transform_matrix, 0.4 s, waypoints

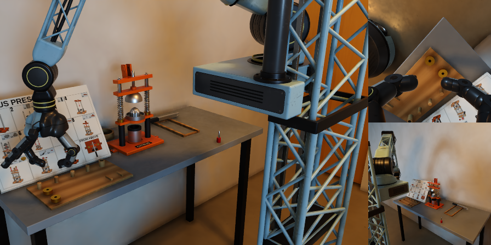R 453 535 132, 0 0 -100, 77 64 0, 37, tips 0 -31 158, 30 125 157, 0 29 160, -30 125 157. Base. Camera -520 963 629, 66 -67 -34, -71 -71 1
matrix: -0.640 0.768 -0.001 0.453 0.768 0.640 0.000 0.535 0.001 -0.001 -1.000 0.132; gripper: 0.037; thumb: 0.000 -0.031 0.158; index: 0.030 0.125 0.157; middle: 0.000 0.029 0.160; ring: -0.030 0.125 0.157
base: 0.000 0.000 0.000

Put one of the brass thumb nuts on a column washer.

matrix: -0.639 0.769 0.004 0.454 0.769 0.639 0.007 0.534 0.003 0.007 -1.000 0.014
